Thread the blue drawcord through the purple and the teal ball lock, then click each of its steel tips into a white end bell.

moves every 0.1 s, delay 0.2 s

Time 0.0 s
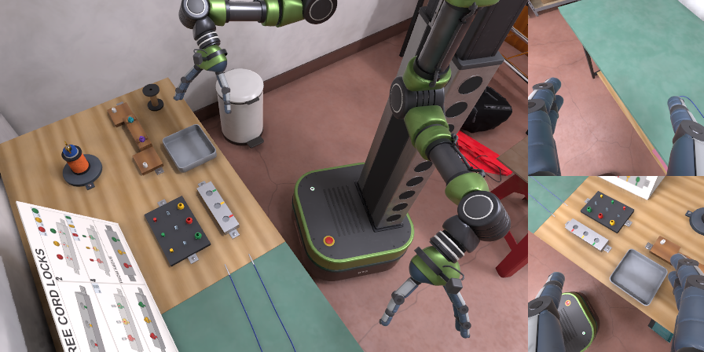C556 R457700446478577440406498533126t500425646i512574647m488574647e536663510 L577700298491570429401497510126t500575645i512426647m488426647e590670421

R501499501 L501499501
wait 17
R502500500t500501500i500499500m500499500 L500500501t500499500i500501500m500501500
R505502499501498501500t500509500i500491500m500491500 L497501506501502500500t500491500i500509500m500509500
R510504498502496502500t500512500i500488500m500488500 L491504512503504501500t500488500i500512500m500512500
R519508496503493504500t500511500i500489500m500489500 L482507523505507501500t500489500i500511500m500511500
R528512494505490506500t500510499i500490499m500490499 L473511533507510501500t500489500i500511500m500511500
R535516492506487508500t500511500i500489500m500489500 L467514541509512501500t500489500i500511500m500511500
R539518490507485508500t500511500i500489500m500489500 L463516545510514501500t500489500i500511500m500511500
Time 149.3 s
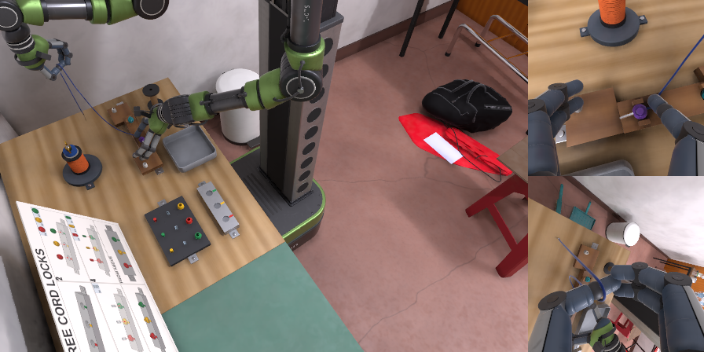C556 R359692473527579555531439572000t500497629i512503630m488502631e420655502 L403742442434570475474510596080t500549646i512452646m488452646e522663433

R516498473496500502500
R517498471495500502500
R517498471495500502500
R516498472495500502500
R515498475496500502500
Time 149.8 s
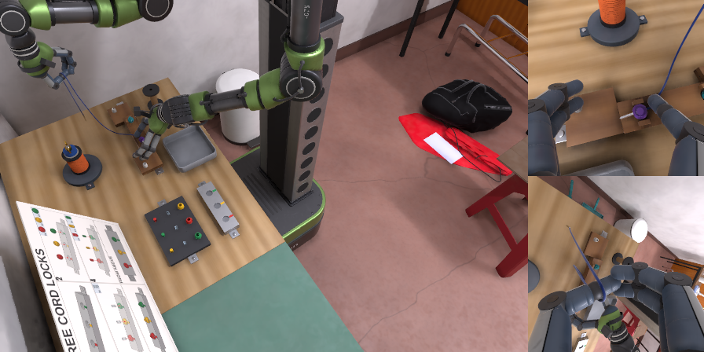C556 R365691463524583551533444576000t500497629i512503630m488502631e423656500 L403742442434570475474510596080t500549646i512452646m488452646e522663433

R513498478496500502500
R511498481
R509498485497500501500
R507498488
R506499492498500501500
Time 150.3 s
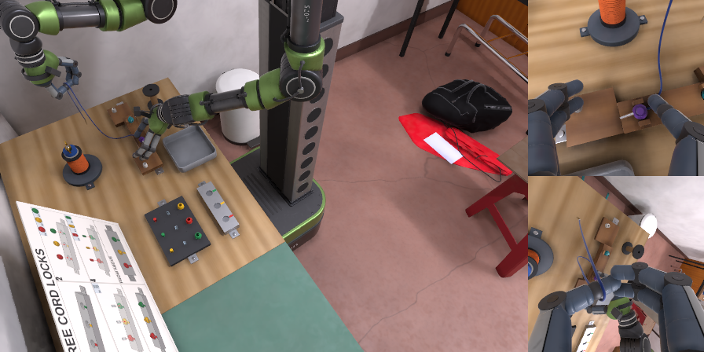C556 R370691453522586547534448579000t500497629i512503630m488502631e425656498 L403742442434570475474510596080t500549646i512452646m488452646e522663433

R504499495
hold
hold
hold
hold
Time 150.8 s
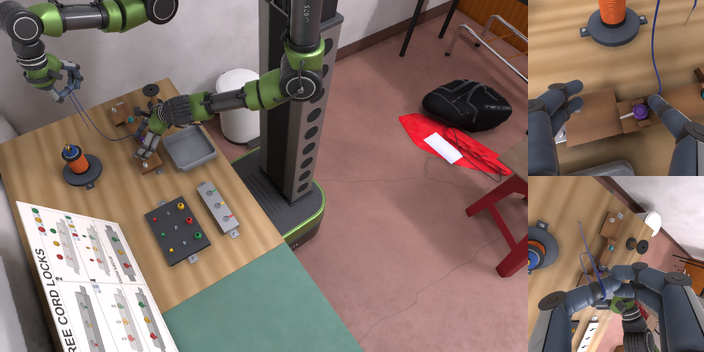C556 R372691450521587545534450580000t500497629i512503630m488502631e425656497 L403742442434570475474510596080t500549646i512452646m488452646e522663433

hold
hold
hold
hold
hold
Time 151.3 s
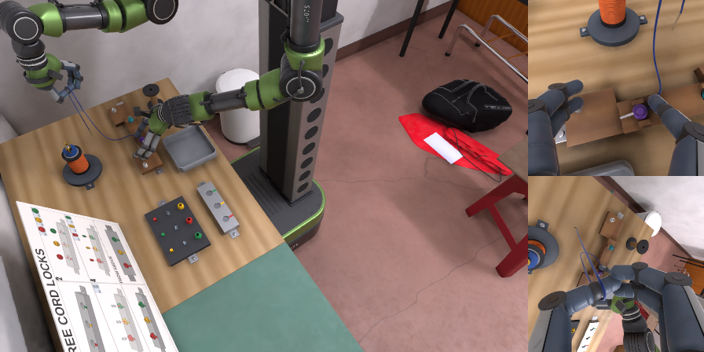C556 R372691450521587545534450580000t500497629i512503630m488502631e425656497 L403742442434570475474510596080t500549646i512452646m488452646e522663433

Lt500500499
hold
hold
hold
hold
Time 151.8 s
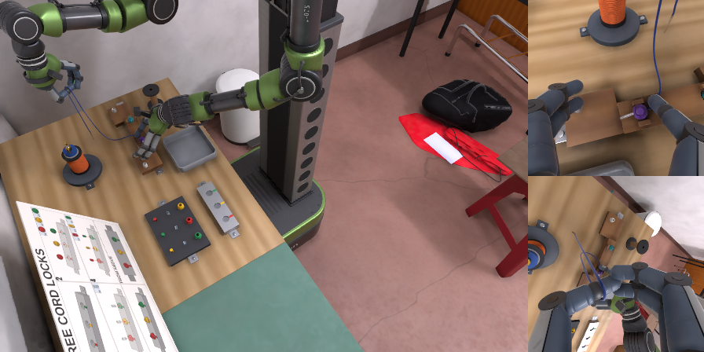C556 R372691450521587545534450580000t500497629i512503630m488502631e425656497 L403742441434570475474510596080t500549645i512452646m488452646e522663433

Lt500500501
hold
hold
hold
hold
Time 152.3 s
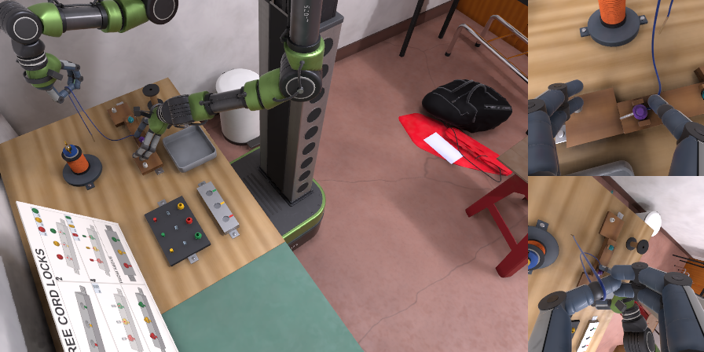C556 R372691450521587545534450580000t500497629i512503630m488502631e425656497 L403742442434570475474510596080t500549645i512452646m488452646e522663433

hold
hold
hold
hold
hold
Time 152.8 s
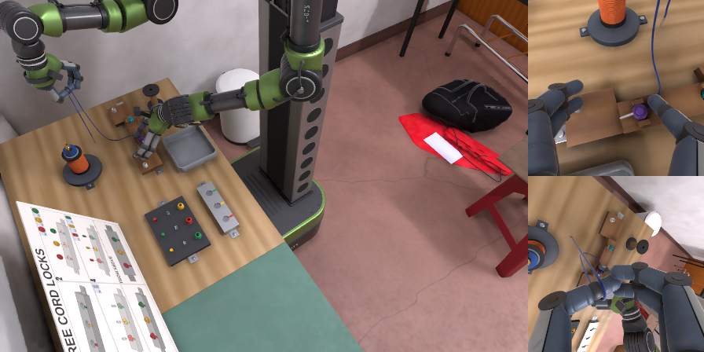C556 R372691450521587545534450580000t500497629i512503630m488502631e425656497 L403742442434570475474510596080t500549645i512452646m488452646e522663433

hold
hold
hold
hold
hold
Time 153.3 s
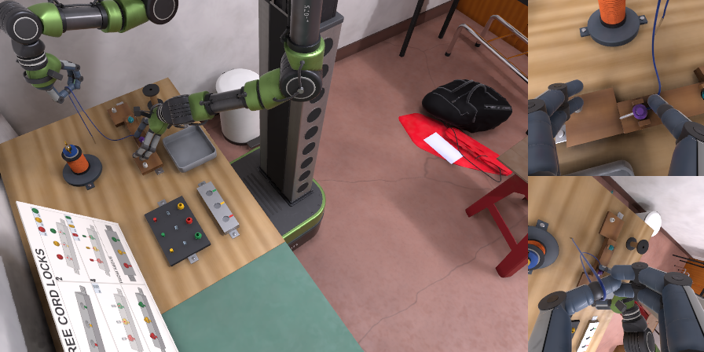C556 R372691450521587545534450580000t500497629i512503630m488502631e425656497 L403742442434570475474510596080t500549645i512452646m488452646e522663433

hold
hold
hold
hold
hold
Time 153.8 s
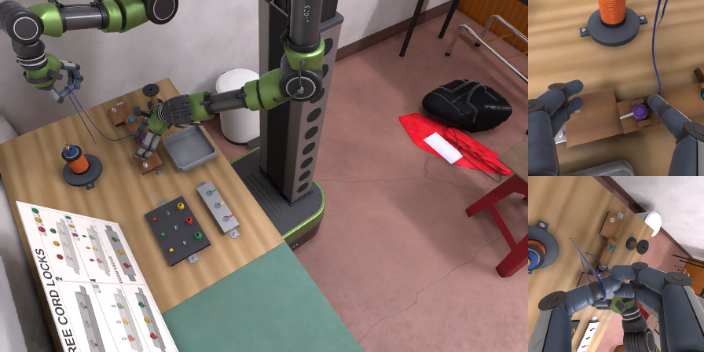C556 R372691450521587545534450580000t500497629i512503630m488502631e425656497 L403742442434570475474510596080t500549645i512452646m488452646e522663433

hold
hold
hold
hold
hold
hold
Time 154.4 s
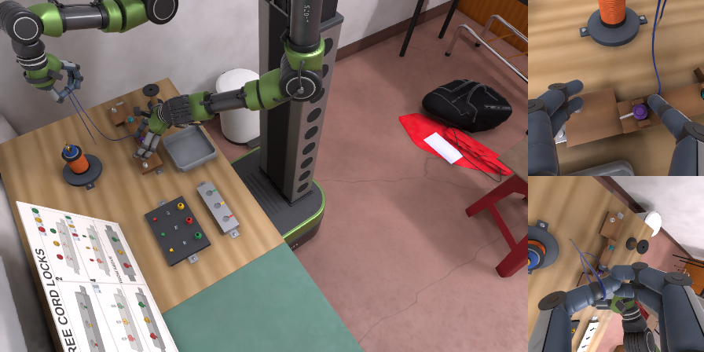C556 R372691450521587545534450580000t500497629i512503630m488502631e425656497 L403742442434570475474510596080t500549645i512452646m488452646e522663433

hold
hold
hold
hold
hold
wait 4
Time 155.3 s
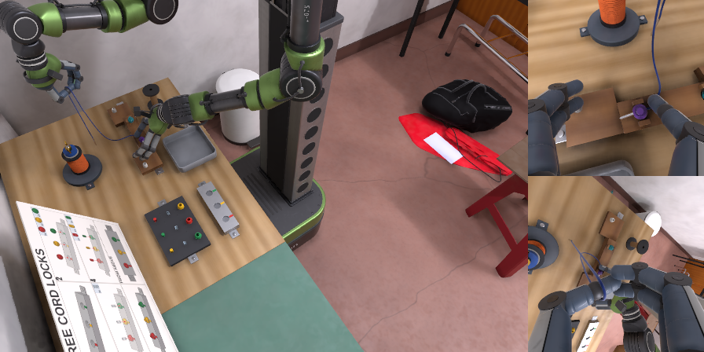C556 R372691450521587545534450580000t500497629i512503630m488502631e425656497 L403742442434570475474510596080t500549645i512452646m488452646e522663433

hold
hold
hold
hold
hold
hold
hold
hold
Lt500501500
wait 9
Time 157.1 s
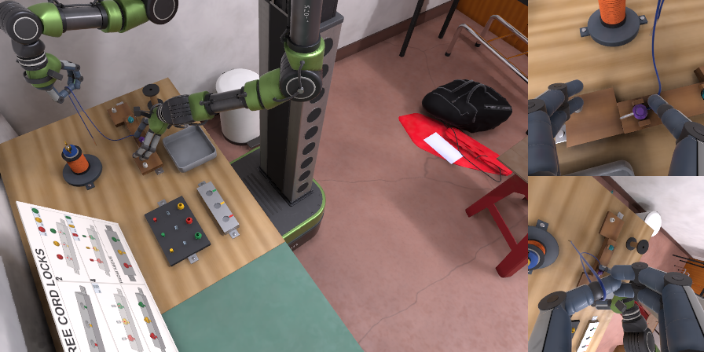C556 R372691450521587545534450580000t500497629i512503630m488502631e425656497 L403742442434570475474510596080t500549645i512452646m488452646e522663433

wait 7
Lt500500501
hold
R501500501
R501501501
R501502501 Lt500501500
R502504501
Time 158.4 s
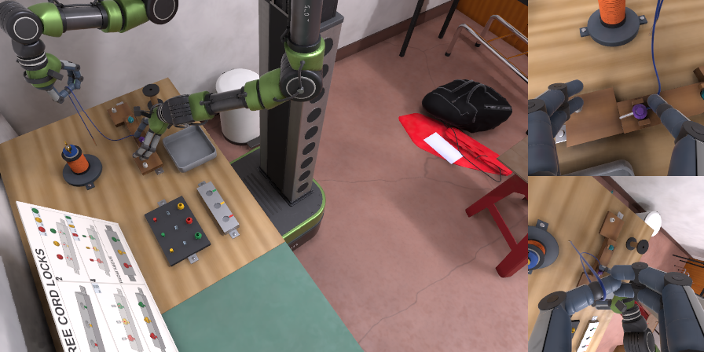C556 R372691450521587545534450580000t500497629i512503630m488502631e425656497 L403742442434570475474510596080t500549646i512452646m488452646e522663433

R503505502
R503506502 Lt500501499
R503507503
R502507503
R502506503
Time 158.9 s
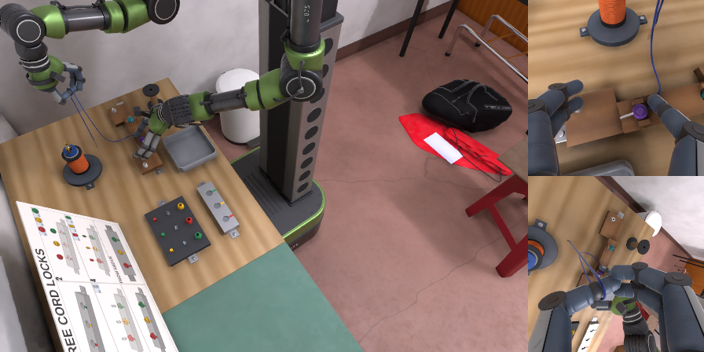C556 R372693450521587545534450580000t500497629i512503630m488502631e426657498 L403742441434570475474510596080t500549645i512452646m488452646e522663433

R501504504
R501503504
R500502504
R499502505
R498501505
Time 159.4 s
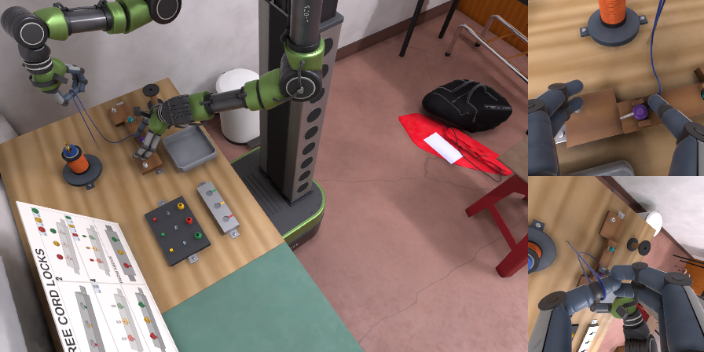C556 R372695452521587545534450580000t500497629i512503630m488502631e427657499 L403742441434570475474510596080t500549645i512452646m488452646e522663433

R498501506
R497501507
R497501508
R496500509
R496500509
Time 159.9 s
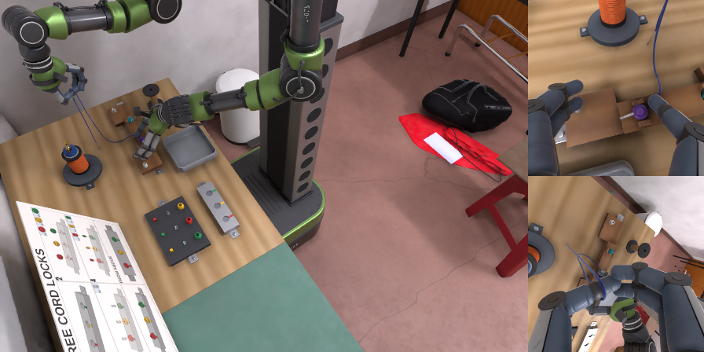C556 R371696454521587545534450580000t500497629i512503630m488502631e427657500 L403742441434570475474510596080t500549645i512452646m488452646e522663433

R496501509 Lt500500501
R496502510
R495502510
R495503511
R494503511
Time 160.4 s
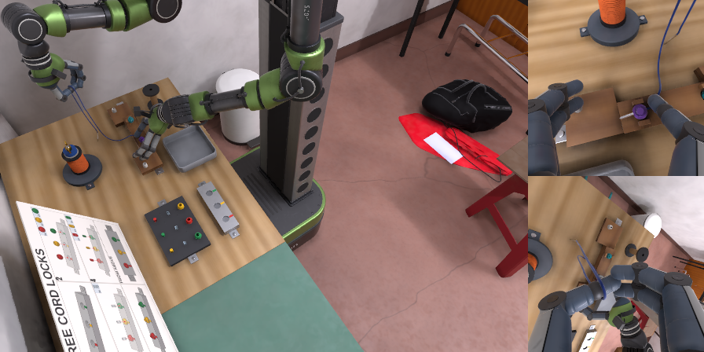C556 R369697458521587545534450580000t500497629i512503630m488502631e427658502 L403742442434570475474510596080t500549646i512452646m488452646e522663433

R494503511
R494503511
R494503511
R494503512
R494502512 Lt500501499
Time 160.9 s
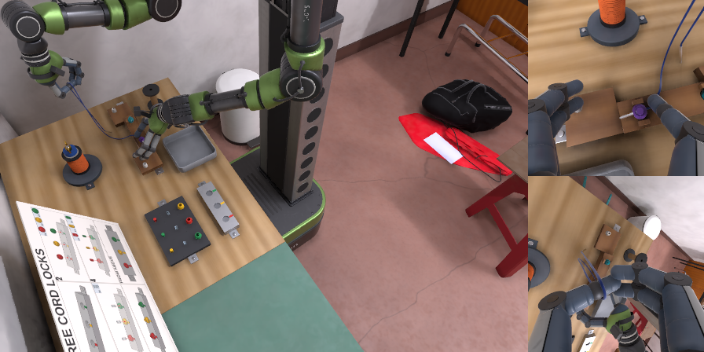C556 R366698463522587545534450580000t500497629i512503630m488502631e427658503 L403742442434570475474510596080t500549646i512452646m488452646e522663433

R494502511
R494503511
R494503511
R494504512
R495505511
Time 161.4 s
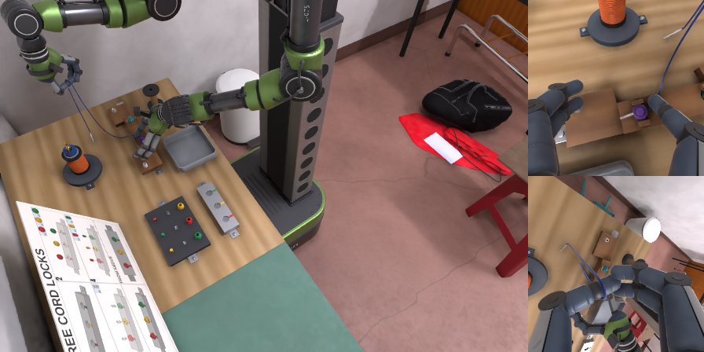C556 R363700467522587545534450580000t500497629i512503630m488502631e427658505 L403742442434570475474510596080t500549645i512452646m488452646e522663433

R495506511
R494506511
R494506512 Lt500500501
R494507511
R495507511
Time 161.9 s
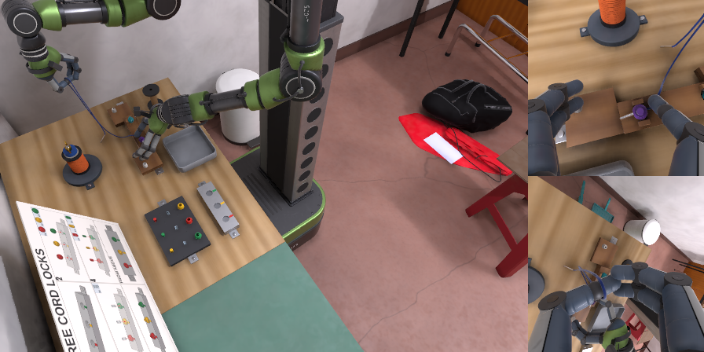C556 R360702471522587545534450580000t500497629i512503630m488502631e426659507 L403742442434570475474510596080t500549645i512452646m488452646e522663433

R494507511
R494507511 Lt500501500
R494507512
R495507512
R495507511
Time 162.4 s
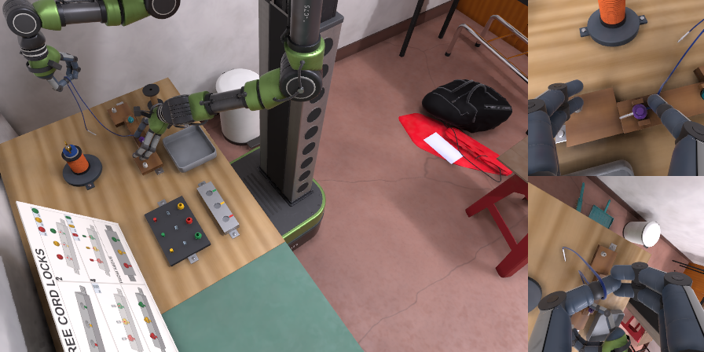C556 R358705476522587545534450580000t500497629i512503630m488502631e426659508 L403742442434570475474510596080t500549646i512452646m488452646e522663433

R494508511
R494508511
R494509511
R495509511
R494509511
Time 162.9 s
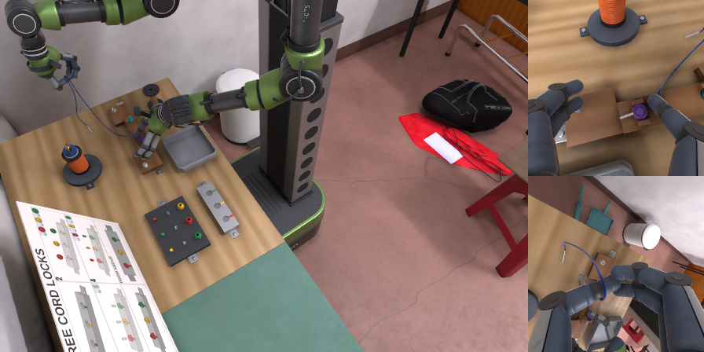C556 R355709480522587545534450580000t500497629i512503630m488502631e425659509 L403742442434570475474510596080t500549646i512452646m488452646e522663433

R495510511
R495511510
R495511510
R495512510
R495513509
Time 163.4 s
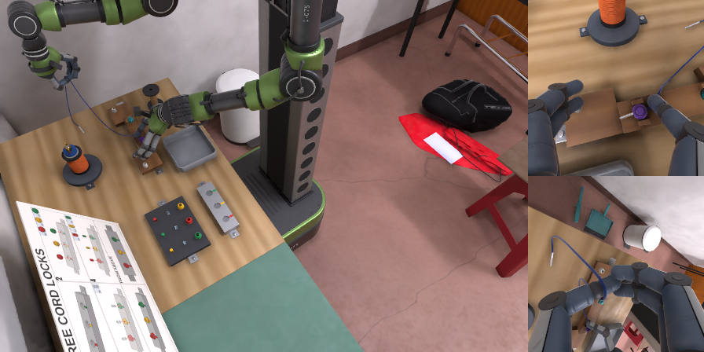C556 R352713485522587545534450580000t500497629i512503630m488502631e424659510 L403742442434570475474510596080t500549646i512452646m488452646e522663433

R495513508
R496513508
R496513508 Lt500501499
R496512508
R497509506
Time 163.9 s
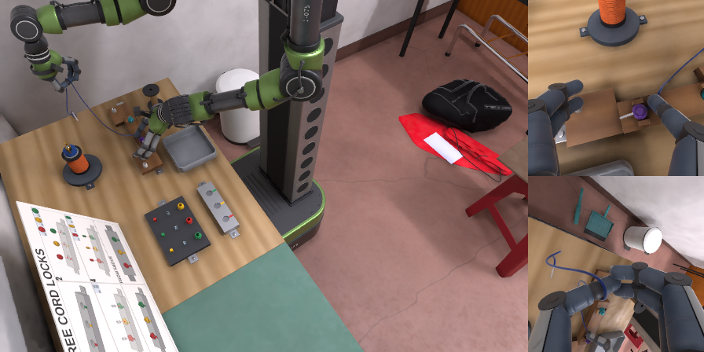C556 R350719488522587545534450580000t500497629i512503630m488502631e423658511 L403742442434570475474510596080t500549646i512452646m488452646e522663433

R498506504 Lt500501500
R500503502
hold
hold
Lt500501501
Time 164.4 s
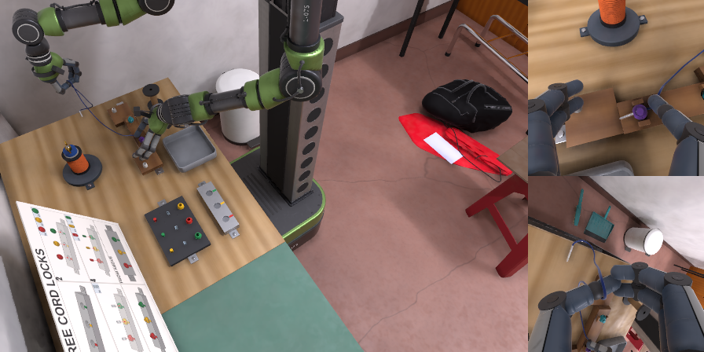C556 R349722490522587545534450580000t500497629i512503630m488502631e423658511 L403742442434570475474511596080t500549645i512452646m488452646e522663433

hold
hold
hold
hold
hold
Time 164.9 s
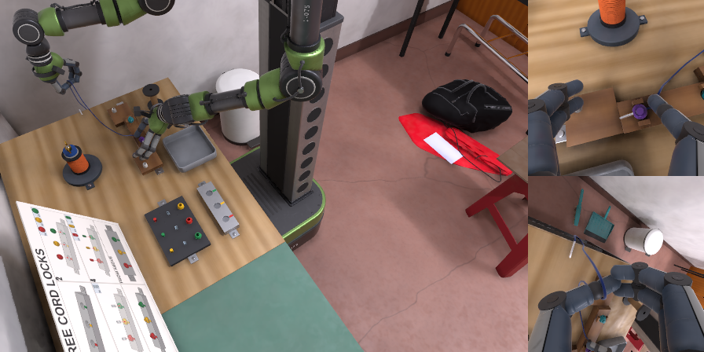C556 R349722490521587545534450580000t500497629i512503630m488502631e423658511 L403742442434570475474510596080t500549646i512452646m488452646e522663433

hold
hold
hold
hold
Lt500502500
